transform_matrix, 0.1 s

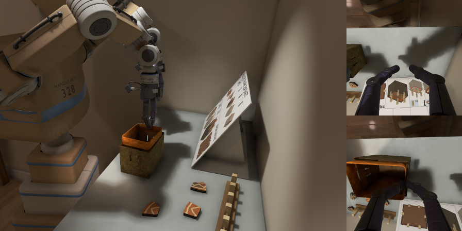R 400 -122 123, 3 -15 -99, 29 95 -14, 0, tips 0 -5 146, 0 8 146. L 424 67 162, 15 0 -99, 23 97 3, 20, tips 0 19 146, 0 -18 146. Base. Camera 457 -851 495, 3 91 -41, 100 -1 6
right matrix: -0.956 0.290 0.029 0.400 0.283 0.947 -0.153 -0.122 -0.072 -0.138 -0.988 0.123; gripper: 0.000; thumb: 0.000 -0.005 0.146; index: 0.000 0.008 0.146
left matrix: -0.962 0.229 0.147 0.424 0.231 0.973 -0.002 0.067 -0.143 0.032 -0.989 0.162; gripper: 0.020; thumb: 0.000 0.019 0.146; index: 0.000 -0.018 0.146
base: 0.000 0.000 0.000

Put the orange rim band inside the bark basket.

right matrix: -0.957 0.290 0.029 0.401 0.283 0.947 -0.153 -0.119 -0.072 -0.138 -0.988 0.123; thumb: 0.000 0.004 0.141; index: 0.000 -0.006 0.139
left matrix: -0.962 0.229 0.147 0.424 0.232 0.973 -0.001 0.067 -0.143 0.033 -0.989 0.162
